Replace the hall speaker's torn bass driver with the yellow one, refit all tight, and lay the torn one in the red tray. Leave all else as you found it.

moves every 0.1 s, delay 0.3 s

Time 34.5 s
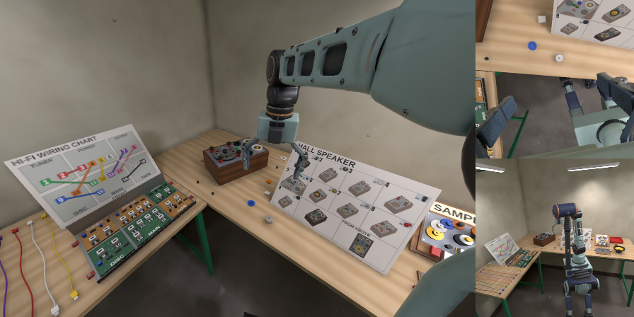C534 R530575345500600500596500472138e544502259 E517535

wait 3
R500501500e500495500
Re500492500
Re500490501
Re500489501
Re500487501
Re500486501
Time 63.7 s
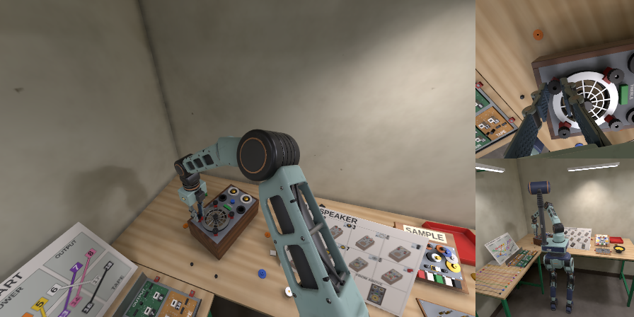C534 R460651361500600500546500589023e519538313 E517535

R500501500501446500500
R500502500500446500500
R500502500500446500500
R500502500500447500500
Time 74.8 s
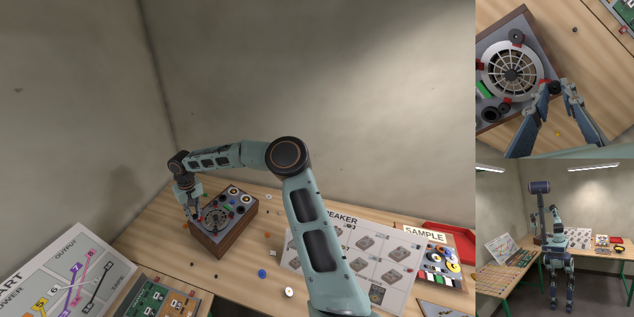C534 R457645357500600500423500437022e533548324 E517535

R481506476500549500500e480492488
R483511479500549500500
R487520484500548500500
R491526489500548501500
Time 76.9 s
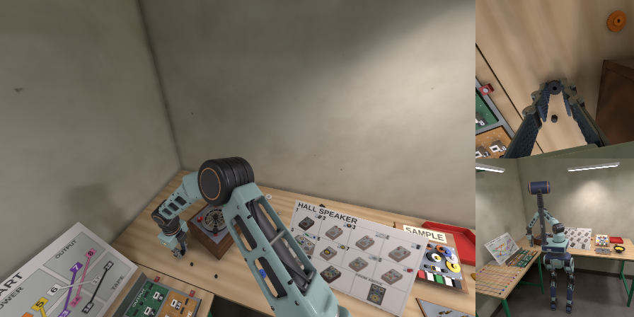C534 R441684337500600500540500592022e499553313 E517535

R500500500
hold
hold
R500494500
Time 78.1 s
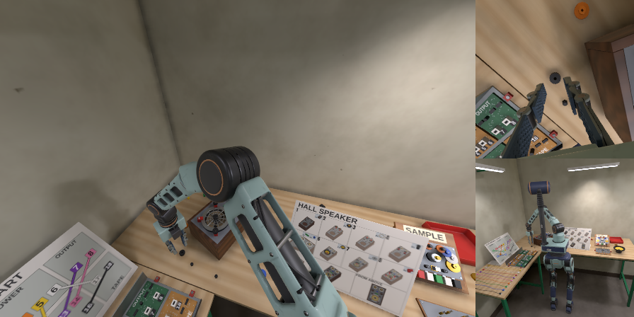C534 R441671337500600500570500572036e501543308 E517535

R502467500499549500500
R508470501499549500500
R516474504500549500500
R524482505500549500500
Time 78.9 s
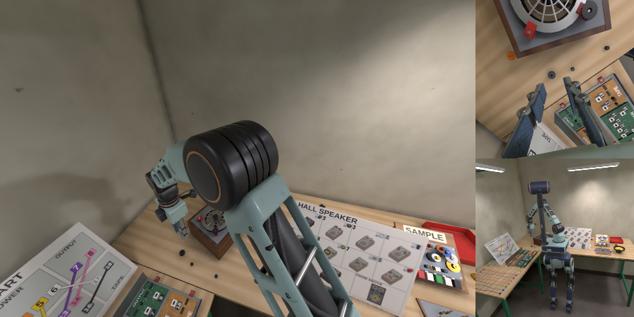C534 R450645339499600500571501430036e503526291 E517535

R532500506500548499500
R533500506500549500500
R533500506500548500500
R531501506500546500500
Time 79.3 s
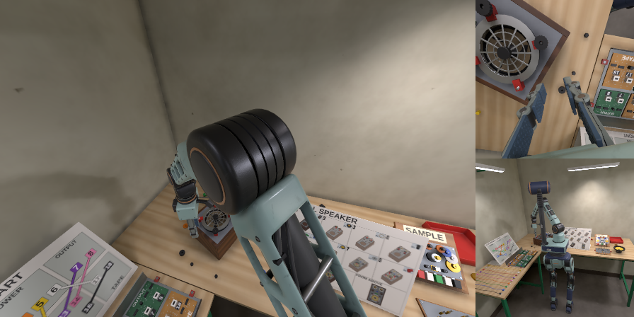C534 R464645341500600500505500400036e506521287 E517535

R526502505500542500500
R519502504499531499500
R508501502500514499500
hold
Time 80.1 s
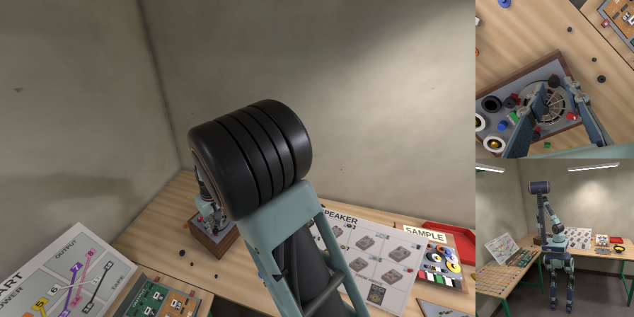C534 R481645345500600500424500435036e508518283 E517535

R501517500
R500514500
R500508500
hold
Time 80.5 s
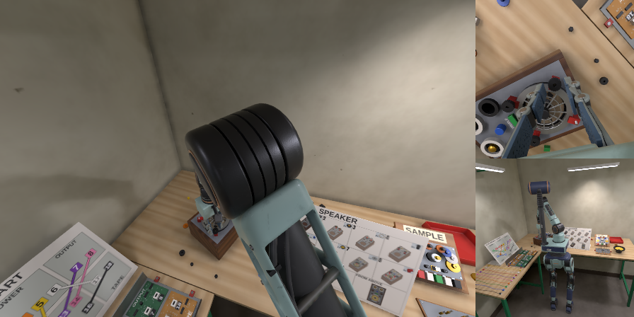C534 R481649345500600500424500435036e506520284 E517535

hold
R500500500500500500477
hold
hold
hold
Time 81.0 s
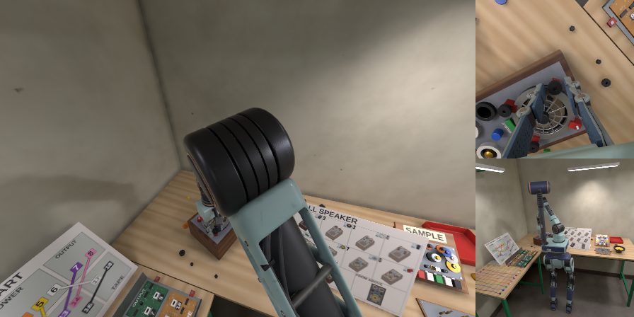C534 R481652345500600500424500435036e505521286 E517535

hold
hold
R500500500500496500500
R500500500500477500500
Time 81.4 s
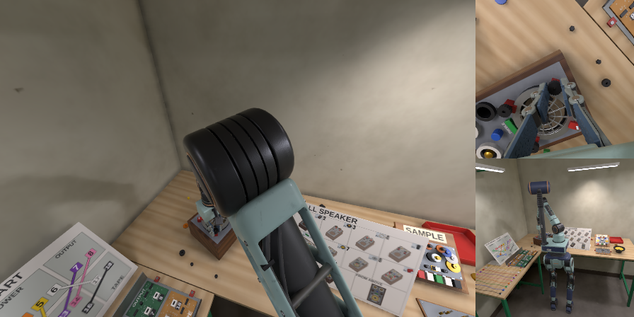C534 R481652345500600500424500435023e505521286 E517535

R500500500500457500500
R500500500500447500500
R500500500500446500500
R500500500500447500500
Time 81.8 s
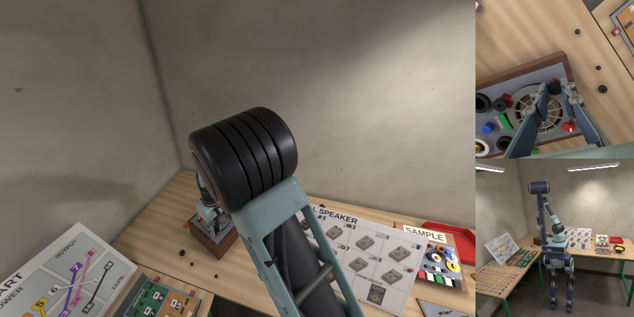C534 R481652345500600500441500419022e506521287 E517535

R500500500500446500500
R500500500500446500500
R500500500500447500500
R500500500500446500500e517501511
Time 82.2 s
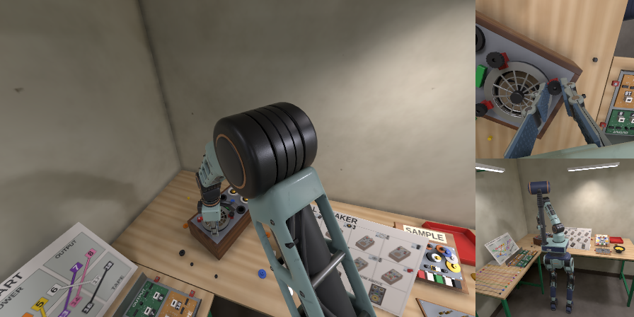C534 R481652345500600500518500402022e512520290 E517535

R500500500500446499500
R500500499500446499500
R500500499500447500500
R500500499499447499500
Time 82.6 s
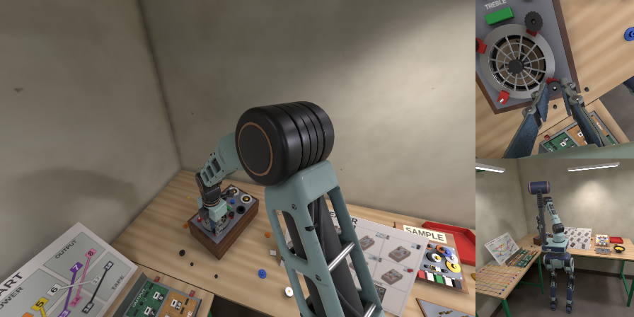C534 R481652345500600500584500446022e519520295 E517535

R500500499500446499500
R500500499500446499500
R500500499500447499500
R500500499500447499500
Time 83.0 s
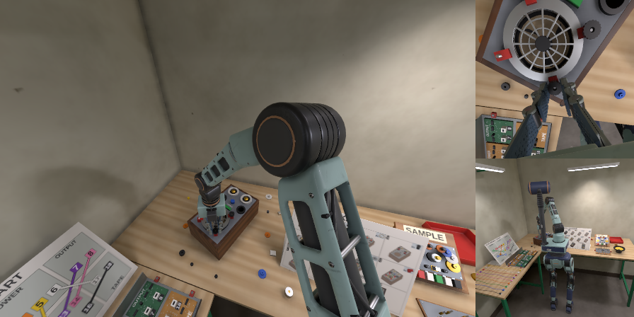C534 R481652345500600500597500524022e525521299 E517535

R500500499500447499500
R500500499500446500500e517507512
R500500499500446500500
R500500499500447500500
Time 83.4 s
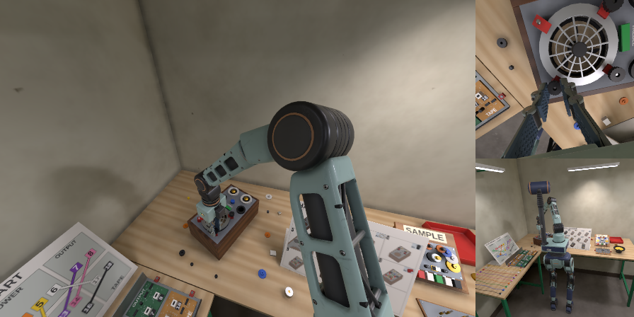C534 R481652345500600500550500587022e531523303 E517535

R500500499500446500500
R500500499500445500500
R500500499500446500500
R500501499500446500500
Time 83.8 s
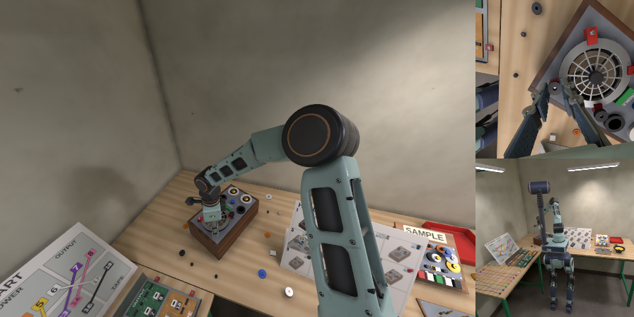C534 R481652345500600500471500596022e538526307 E517535

R500501499500446500500
R500501499500446500500e517515513
R500501499500446500500
R500501499500446499500
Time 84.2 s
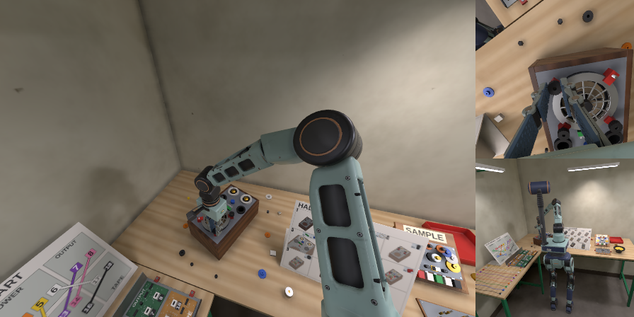C534 R481652345500600500416500554022e545530312 E517535

R500501499500446499500
R500501499499447500500
R500501499499450500500
R500501499500468500500
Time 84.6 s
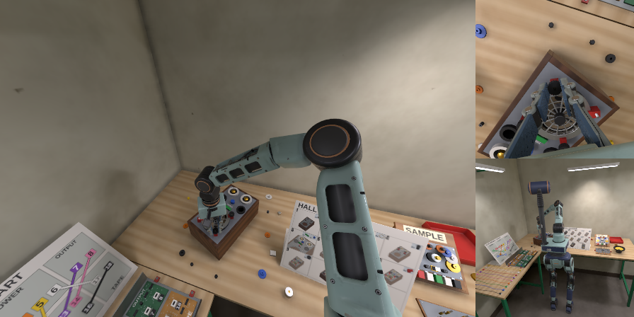C534 R481652345500600501403500475022e551536317 E517535

hold
hold
R499501499500500500500
hold
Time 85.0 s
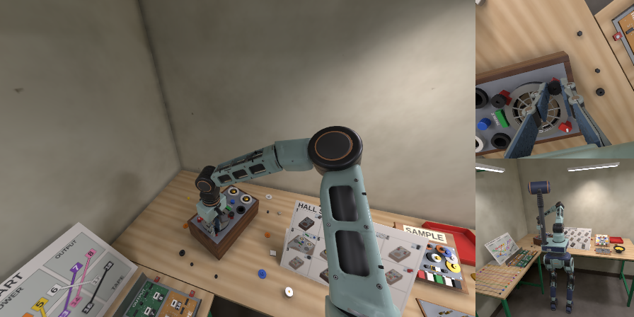C534 R481652345499600500441500420022e556542320 E517535

R499501499500500499510
hold
R500501499500501500500
hold
R500500500500504500500
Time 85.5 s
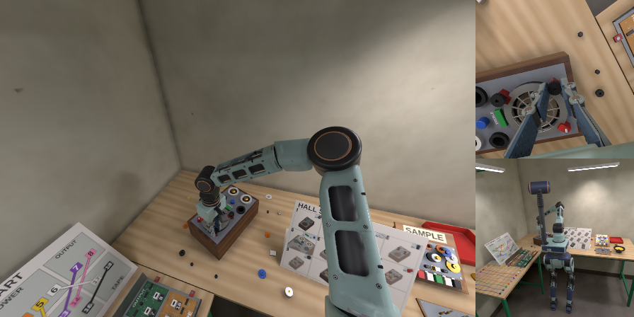C534 R481652345500600500441500419027e556542321 E517535

R500500500500523500500e497496498
R500500500500543500500
R500500500500552500500
R500499501500554500500
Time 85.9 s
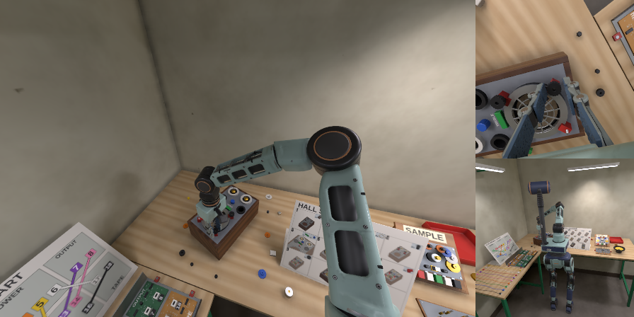C534 R481652344500600500436500424033e555542320 E517535

R500499501500554500500
R500500500500555500500
R500500500500555500500
R500500500500554500500
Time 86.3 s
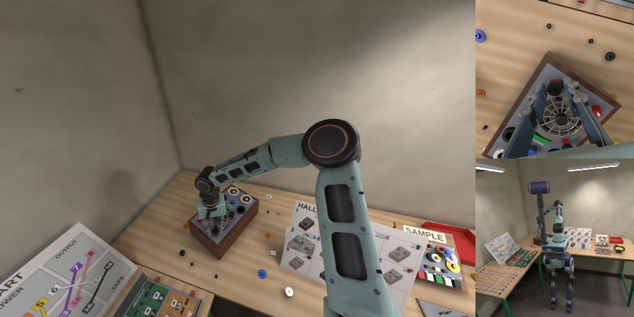C534 R481652345500600500401500490033e551536317 E517535

R500500500500553500500
R500499500500553500500
R500499500500554500500e487491490
R500500500500553500500
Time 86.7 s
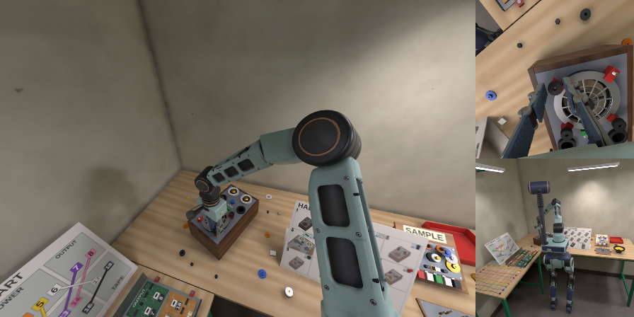C534 R481652345500600500425500566033e544530312 E517535

R500500500500553500500
R500500500500554500500
R500500500500554500500
R500500500500553500500
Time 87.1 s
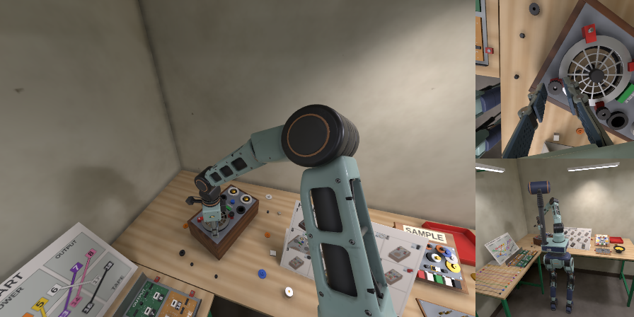C534 R481652344500600500496500600033e538526308 E517535

R500499500500554500500
R500499500500553500500
R500500500500554500500
R500501500500554500500
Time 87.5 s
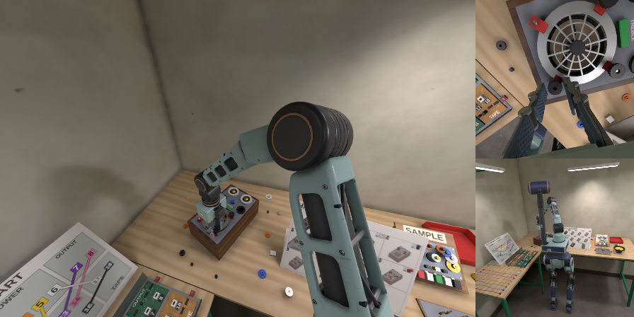C534 R481652345500600500563500578033e531523303 E517535

R500500500500553500500
R500499500500553500500
R500499500500554500500
R500500500500554500500
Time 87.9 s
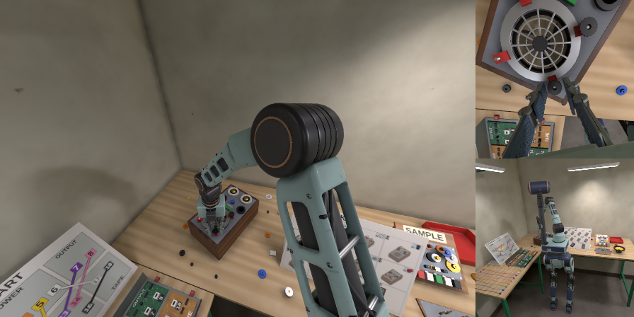C534 R481652344500600500600500498033e524521298 E517535

R500501500500553500500
R500500501500553500500
R500500500500553500500
R500500500500554500500e490500492
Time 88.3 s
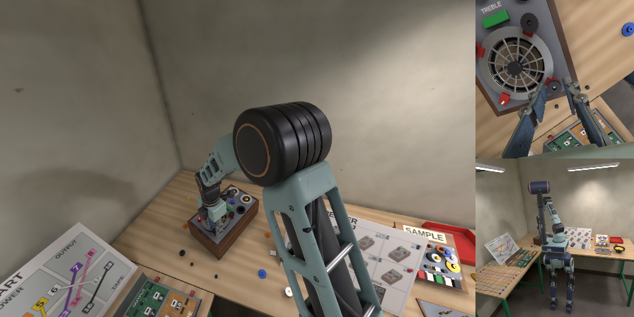C534 R481652345500600500567500426033e518520294 E517535

R500500500500554500500
R500500500500554500500
R500500500500553500500
R500500500500550500500
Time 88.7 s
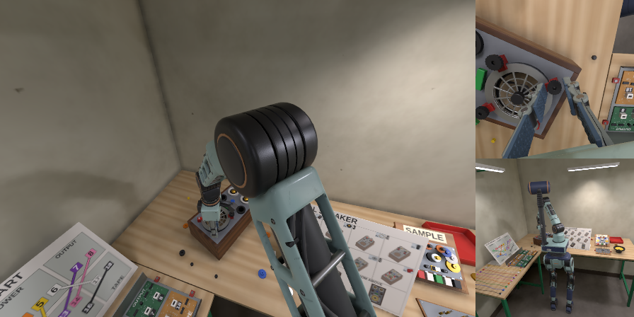C534 R481652345500600500492500400033e513520291 E517535

R501500500500531500500
hold
R500500500500501500500
hold
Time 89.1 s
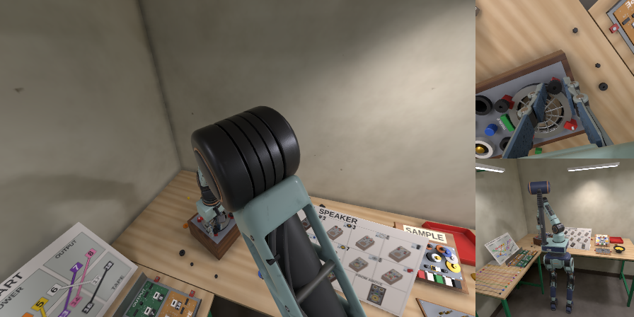C534 R481652345500600500426500432033e507521287 E517535

R499500500500500500480
hold
hold
hold
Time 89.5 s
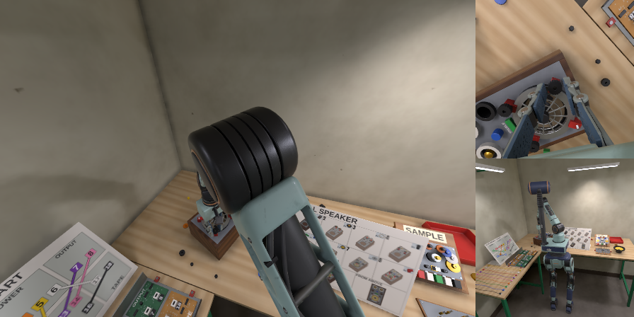C534 R481652345500600500424500435033e506521287 E517535

hold
hold
R500500500500496500500
R501500500500477500500
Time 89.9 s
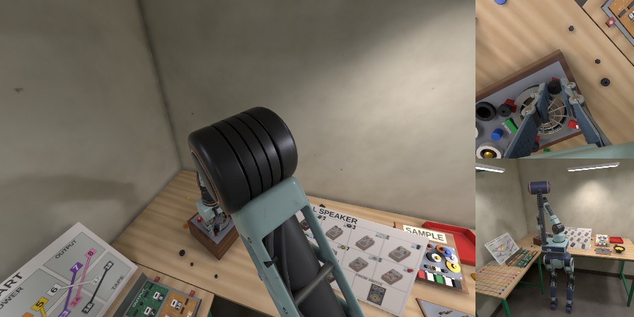C534 R481652345500600500424499435023e506521287 E517535

R501500499500457500500
R501500500501448500500
R501500500501447499500
R501500500501446499500
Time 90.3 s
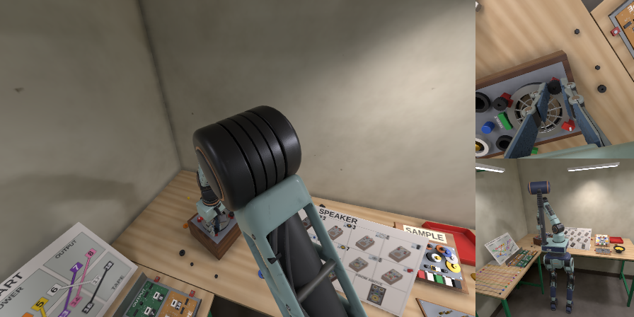C534 R481652345500600500441499419023e507521287 E517535

R501500500500447500500
R501500500500447500500
R501500500500446500500
R501500500500446500500
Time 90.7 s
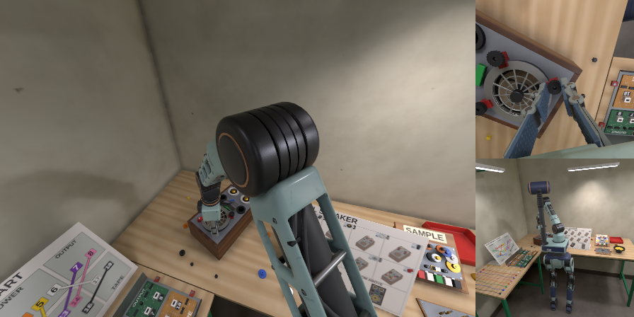C534 R481652345500600500518500402023e513520291 E517535

R501500500501447500500
R501500500500446500500
R501500500500445500500
R501501500500447500500e517503511
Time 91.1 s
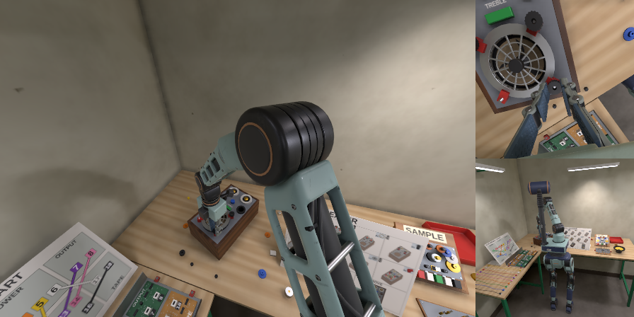C534 R481652345500600500578500437023e519520295 E517535

R501501500500447500500
R500501501500446500500
R500501500500446500500
R500501500500446500500
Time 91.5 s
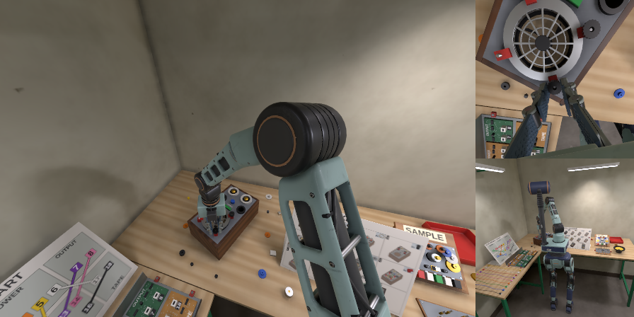C534 R481652345500600500599500513023e525521299 E517535

R500501500500446500500
R500501500500446500500
R500501500500446500500
R500501500500446500500
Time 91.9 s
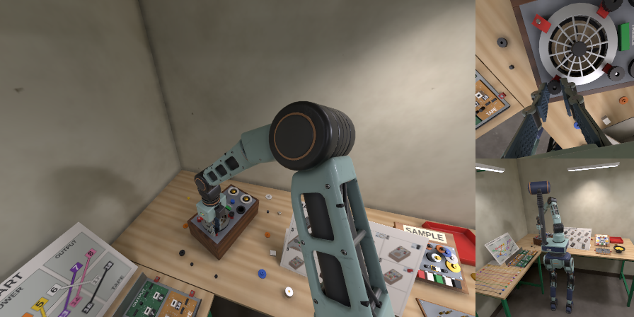C534 R481652345500600500558500581023e532523303 E517535

R500501500501446500500
R500501500501446500500
R500501499500447500500e517511512
R500501499500447500500
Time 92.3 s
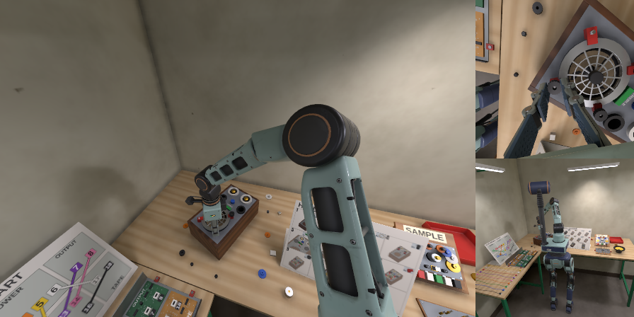C534 R481652345500600499481500598023e538526308 E517535

R500501499500446500500
R500501499500446500500
R501501499500447500500
R501501499500446500500
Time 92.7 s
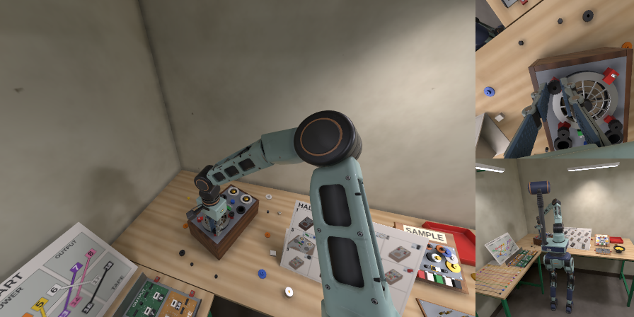C534 R481652345500600500410500545023e545531312 E517535

R501501499500446500500e516518512
R501501499499446500500
R501502499499450500500
R501502499500469500500
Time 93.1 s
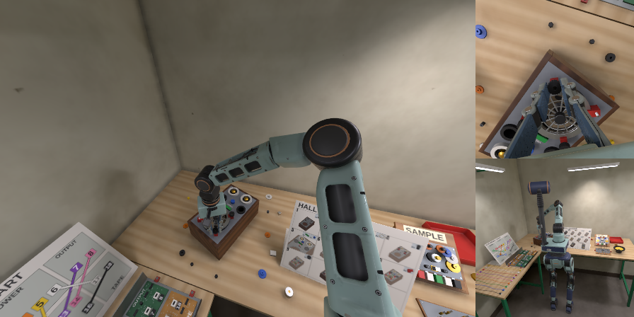C534 R481651345500600501406500466023e551536317 E517535

R501502499500489500500
hold
hold
R501502499499501499510
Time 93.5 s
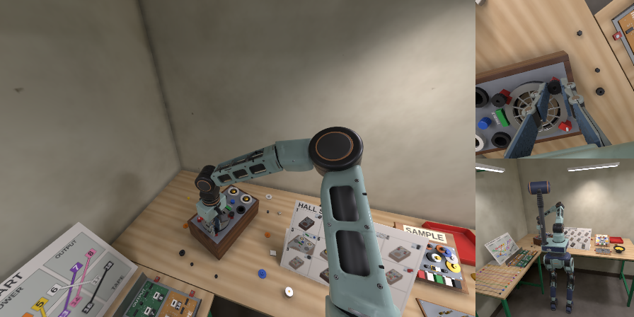C534 R481651345499600501441500420023e556542321 E517535

hold
hold
hold
R500499500500504500500
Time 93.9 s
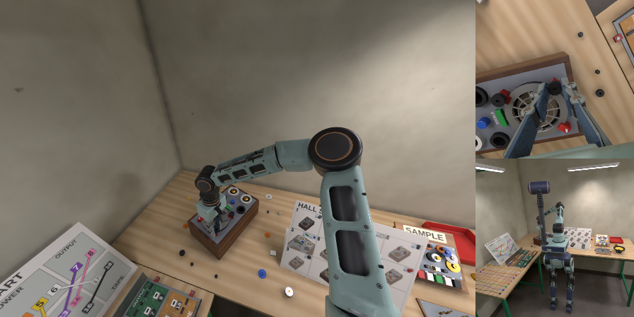C534 R481652345500600500441500419030e556542321 E517535

R500500500500523500500
R500500500500543500500
R499500500501552500500
R500499500501554500500
